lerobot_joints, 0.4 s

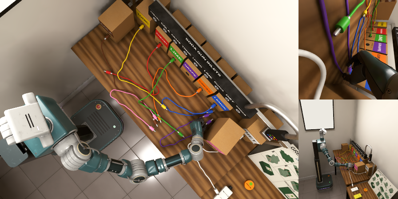R joints 25 46 -3 60 89 -62 -137, 626 -465 15, 76 -18 -63, 11 98 -15, 13, tips 15 27 124, 15 68 126, 6 44 74, -10 40 66, -21 39 59. Torso joints 730. Base. Camera 390 -239 1338, 6 6 -100, 77 -63 1
{"j1.pos": 25.0, "j2.pos": 46.3, "j3.pos": -2.8, "j4.pos": 59.9, "j5.pos": 89.5, "j6.pos": -62.1, "j7.pos": -136.6, "grip.pos": 14, "thumb_x.pos": 14.8, "thumb_y.pos": 27.2, "thumb_z.pos": 124.1, "index_x.pos": 15.1, "index_y.pos": 67.6, "index_z.pos": 125.6, "middle_x.pos": 5.8, "middle_y.pos": 43.6, "middle_z.pos": 73.9, "ring_x.pos": -10.3, "ring_y.pos": 39.8, "ring_z.pos": 66.0, "little_x.pos": -21.3, "little_y.pos": 39.1, "little_z.pos": 59.3, "t1.pos": 729.8, "forward.pos": 0.0, "left.pos": 0.0, "turn_left.pos": 0.0}

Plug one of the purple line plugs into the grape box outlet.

{"j1.pos": 21.6, "j2.pos": 47.7, "j3.pos": 0.1, "j4.pos": 63.8, "j5.pos": 90.9, "j6.pos": -61.2, "j7.pos": -132.4, "grip.pos": 0, "thumb_x.pos": 17.0, "thumb_y.pos": 44.2, "thumb_z.pos": 120.0, "index_x.pos": 18.1, "index_y.pos": 49.4, "index_z.pos": 120.7, "middle_x.pos": 5.8, "middle_y.pos": 43.6, "middle_z.pos": 70.9, "ring_x.pos": -10.3, "ring_y.pos": 39.8, "ring_z.pos": 63.0, "little_x.pos": -21.3, "little_y.pos": 39.1, "little_z.pos": 56.3, "t1.pos": 729.7, "forward.pos": -0.2, "left.pos": -0.1, "turn_left.pos": 0.0}
